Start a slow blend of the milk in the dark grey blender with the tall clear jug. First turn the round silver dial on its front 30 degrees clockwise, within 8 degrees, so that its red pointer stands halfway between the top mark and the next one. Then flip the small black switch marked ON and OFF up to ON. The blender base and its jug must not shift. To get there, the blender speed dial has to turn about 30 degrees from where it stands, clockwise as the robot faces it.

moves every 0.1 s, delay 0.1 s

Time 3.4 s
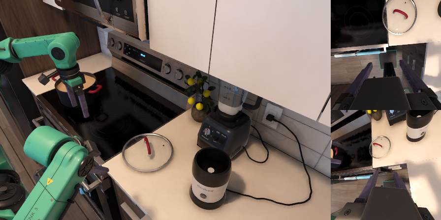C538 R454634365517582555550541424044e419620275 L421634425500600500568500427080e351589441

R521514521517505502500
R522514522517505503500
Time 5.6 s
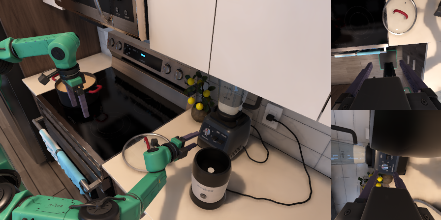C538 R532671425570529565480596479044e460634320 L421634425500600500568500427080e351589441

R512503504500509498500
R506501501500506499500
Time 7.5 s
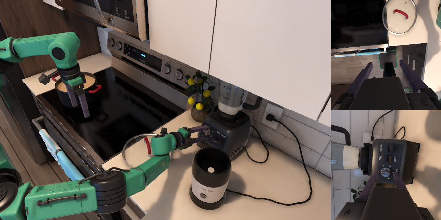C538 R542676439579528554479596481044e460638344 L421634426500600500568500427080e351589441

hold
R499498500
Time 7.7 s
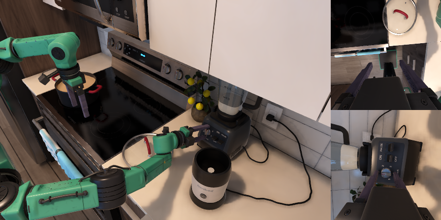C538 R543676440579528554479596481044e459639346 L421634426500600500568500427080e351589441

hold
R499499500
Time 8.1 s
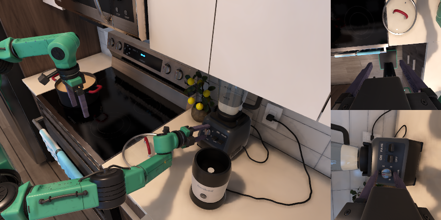C538 R544676440579528555479596481044e459639347 L421634426500600500568500427080e351589441

R498499499500500500500
hold
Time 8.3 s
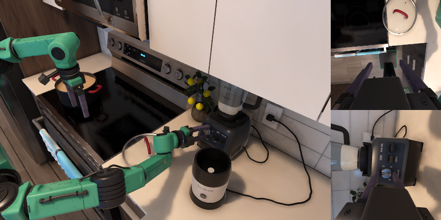C538 R543676440580528554479596481030e459639347 L421634426500600500568500427080e351589441

R500498500501500500500
R500498500505502504500
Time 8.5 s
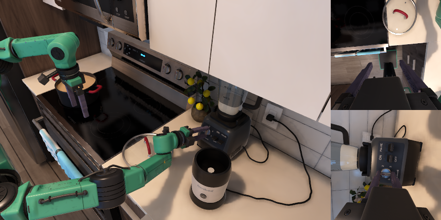C538 R543676440579528554479596481029e459639347 L420634425500600500568500427080e351589441

R500498500510504508495
R500498500513505511500
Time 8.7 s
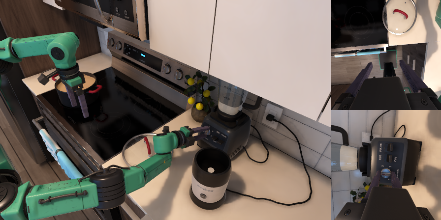C538 R543676440579529554476596484029e459639347 L420634425500600500568500427080e351589441

R500498499514505512500
R500498499514505512500
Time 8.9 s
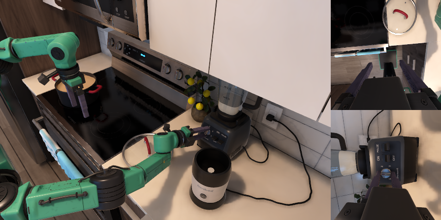C538 R543676440579530554468594494029e459640347 L420634425500600500568500427080e351589441

R500498499513506512500
R500499500512505511500
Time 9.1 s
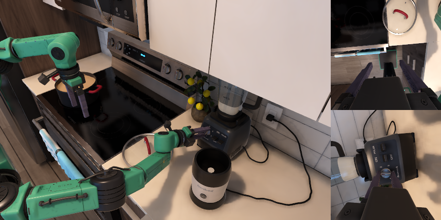C538 R543676440578532554459591505029e459640346 L420634426500600500568500427080e351589441

R500499500510504509500
R500499499506502505500
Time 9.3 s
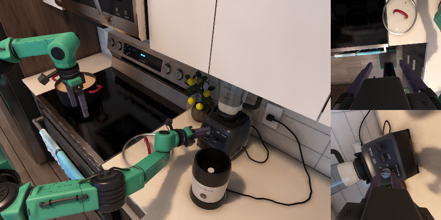C538 R543676440577534554452586515029e459641346 L420634425500600500568500427080e351589441

hold
hold
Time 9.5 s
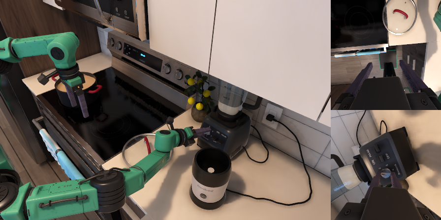C538 R543676440577534554448583520029e459641346 L420634426500600500568500427080e351589441

hold
R500499500500500500515
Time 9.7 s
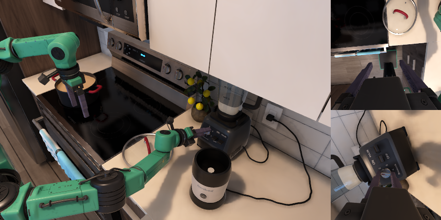C538 R543676440576534554448583520029e459641346 L420634426500600500568500427080e351589441

hold
hold
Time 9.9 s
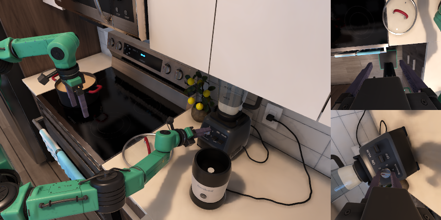C538 R543676440576534555448583520029e459641346 L420634425500600500568500427080e351589441

R498499500
R495498498497500497500
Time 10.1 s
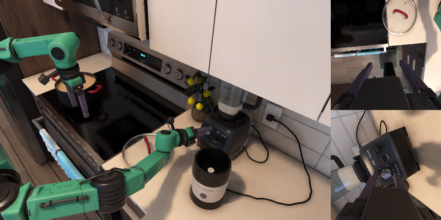C538 R544676440577534554448583520044e459641346 L421634425500600500568500427080e351589441

R492497494492499493500
R494497489489498490500
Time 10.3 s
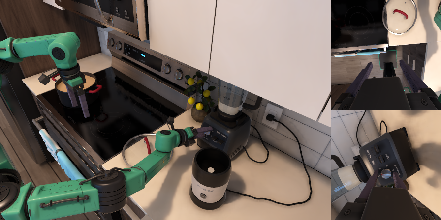C538 R543676440577534554450584519044e459640346 L421634426499600500568500427080e351589441

R500497485487497489500
R506497484486497488500
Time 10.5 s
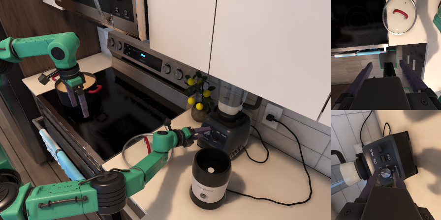C538 R542676438579533552456589511044e460639343 L420634426500600500568500427080e351589441

R511497485486497488500
R512496489487497488500
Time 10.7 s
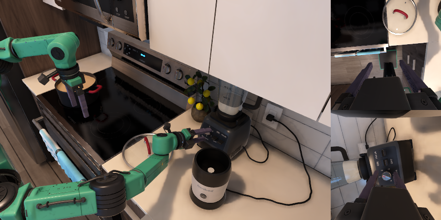C538 R543675434580531551464593500044e460638342 L420634425500600500568500427080e351589441

R512496491488498489500
R509494494491499493500
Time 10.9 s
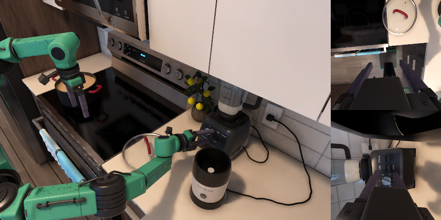C538 R547675432582529550473596489044e460638341 L421634425500600500568500427080e351589441

R504491498496499497500
R500490501
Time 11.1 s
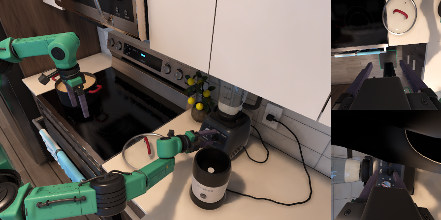C538 R549674430583528548479596482044e460637342 L421634425500600500568500427080e351589441

R500489501
R498489500
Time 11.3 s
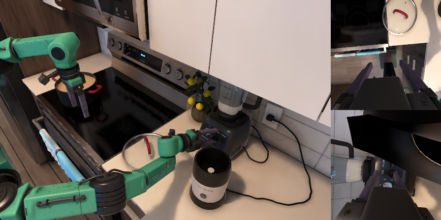C538 R550673430583528548479596481044e460637342 L421634425500600500568500427080e351589441

R492491497
R485490492
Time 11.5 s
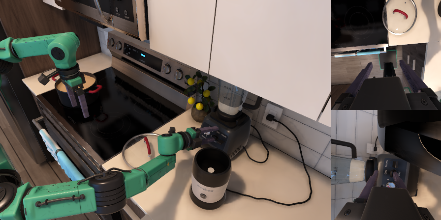C538 R550670430583527549479596481044e460635342 L421634425500600500568500427080e351589441

R479488488
R481490489
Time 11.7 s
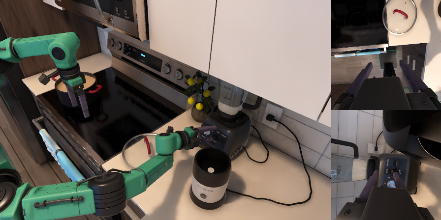C538 R547668429583528548479596481044e461633338 L421634426499600500568500427080e351589441

R490494495
hold
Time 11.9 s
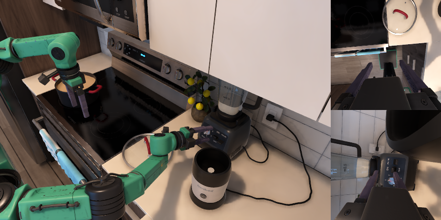C538 R543666426583527549479596481044e461631333 L420634425500600500568500427080e351589441

hold
hold
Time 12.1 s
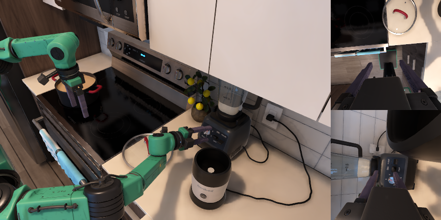C538 R542666426583527548479596481044e461631333 L420634425500600500568500427080e351589441

hold
R483490489500500500536
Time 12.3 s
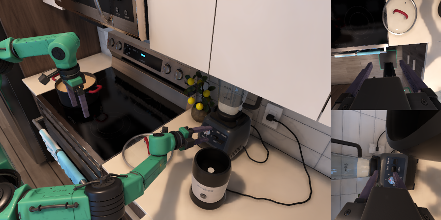C538 R542666427583528548479596481044e461631333 L421634426499600500568500427080e351589441

R468483481
R465482479
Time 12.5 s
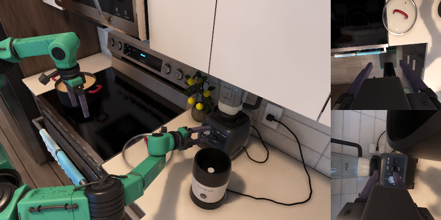C538 R540665425583528548479596481046e461630330 L421634426499600500568500427080e351589441

R470485482
R482491490
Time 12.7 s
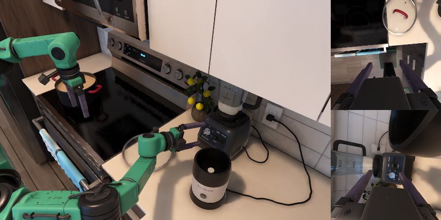C538 R532661420583527549479596481080e460628323 L420634425500600500568500427080e351589441

hold
hold
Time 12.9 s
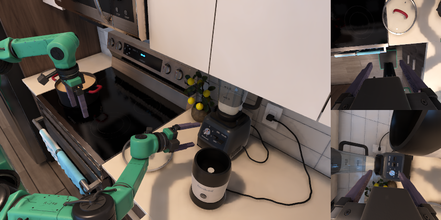C538 R528659418583527549479596481080e459628319 L420634425500600500568500427080e351589441

hold
hold
